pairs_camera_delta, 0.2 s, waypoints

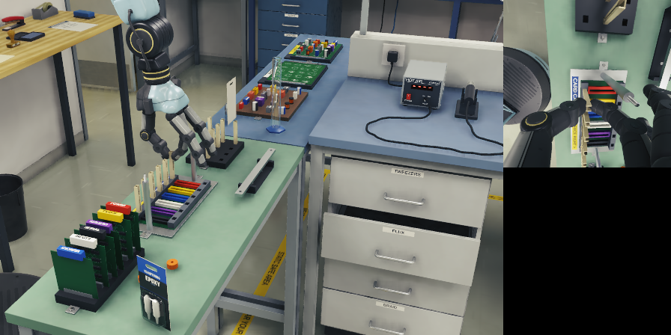R -194 -38 1449, 10 90 43, 94 7 -35, 0, tips 0 -11 174, 30 95 176, 0 12 178, -30 94 176. Camera 1470, 0 -89 -46

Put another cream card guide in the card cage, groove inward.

position x=+0 y=+14 z=+7 rotation rx=+0.0 ry=-0.1 rz=+0.2 grip=-1 thumb thumb_x=+0 thumb_y=+27 thumb_z=-15 index index_x=+0 index_y=+0 index_z=+0 middle middle_x=+0 middle_y=-46 middle_z=-30 ring ring_x=+0 ring_y=+0 ring_z=+0
